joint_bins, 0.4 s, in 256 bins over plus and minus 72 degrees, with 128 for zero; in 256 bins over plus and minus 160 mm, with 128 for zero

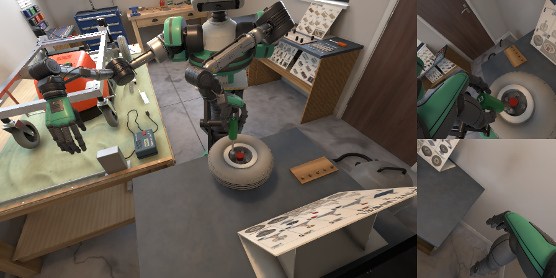R joints 64 52 -23 66 72 -87 -29, 584 -436 281, 0 0 -100, 89 46 0, 95, tips 15 -8 124, 21 102 126, 4 102 125, -12 103 122, -27 100 104. L joints 119 -1 -125 61 124 -112 169, 489 61 256, 1 -1 -100, 51 -86 1, 35, tips 15 -22 124, 23 -72 125, 6 -72 125, -10 -40 66, -21 -39 60. Torso joints 319. Base. Camera 1016 50 690, -72 -11 -69, -8 99 -7

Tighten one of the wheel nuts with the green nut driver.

128 128 128 128 128 128 128 253 128 128 128 128 128 128 128 128 128 128 128 128 128 128 128 128 128 128 128 128 128 128 60 128 124 128 128 132 128 128 131 128 128 128 128 128 128 128 128 128 128 128
